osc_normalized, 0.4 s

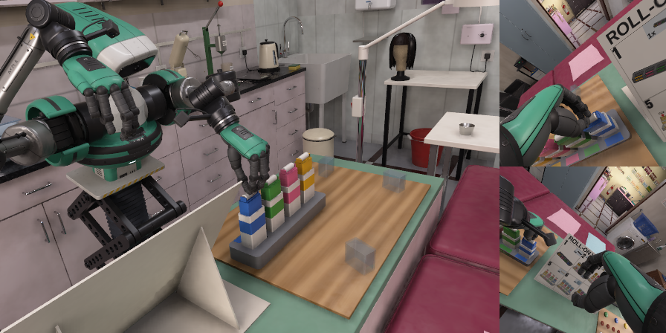R 522 -281 359, 1 0 -100, 100 -1 1, 38, tips 15 20 125, 24 73 125, 6 73 126, -10 41 66, -21 39 59. L 662 -91 185, 2 -2 -100, -100 -2 -2, 0, tips 15 -40 124, 23 -52 125, 6 -53 125, -9 -40 65, -21 -39 59. Base. Camera 1114 -637 546, -58 71 -40, 79 60 -9

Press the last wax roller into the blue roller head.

[0.000, 0.000, 0.000, 0.000, 0.000, 0.000, 0.22, 0.000, 0.000, 0.000, 0.000, 0.000, 0.000, 0.000, 0.000, 0.000, 0.000, 0.000, 0.000, 0.000, 0.000, 0.000, 0.000, 0.000, 0.000, 0.000, -0.001, -0.014, 0.96, -0.004, 0.048, 0.008, 0.007, -0.047, 0.008, 0.001, -0.049, 0.008, -0.001, -0.001, -0.001, 0.005, 0.000, 0.001, 0.000, 0.000, 0.000]
